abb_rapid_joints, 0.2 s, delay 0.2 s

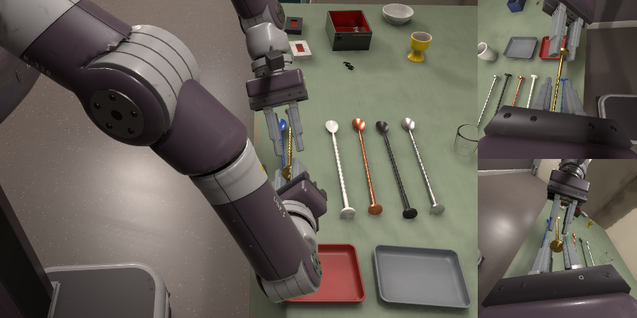R joints 23 76 30 46 -109 -82 163, 517 -156 125, 17 95 -26, 74 6 68, 24. L joints -15 55 37 61 89 40 14, 525 -86 118, 16 -71 -69, -95 8 -30, 24. Torso joints 876. Camera 405 -674 665, 4 72 -70, 100 -6 0
T_ROB_R: MoveAbsJ [23.1,76.2,29.9,46.1,-108.7,-82.4,162.7], vmax, fine, tool0;
T_ROB_R: g_MoveTo 23.9;
T_ROB_L: MoveAbsJ [-15.1,55.5,36.7,60.8,88.9,40.0,14.3], vmax, fine, tool0;
T_ROB_L: g_MoveTo 24.4;
Set_torso [875.9];

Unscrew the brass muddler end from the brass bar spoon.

T_ROB_R: MoveAbsJ [23.0,75.6,32.3,43.3,-108.8,-82.7,141.2], vmax, fine, tool0;
T_ROB_R: g_MoveTo 0.4;
T_ROB_L: MoveAbsJ [-11.7,57.1,36.5,59.9,86.7,41.5,13.2], vmax, fine, tool0;
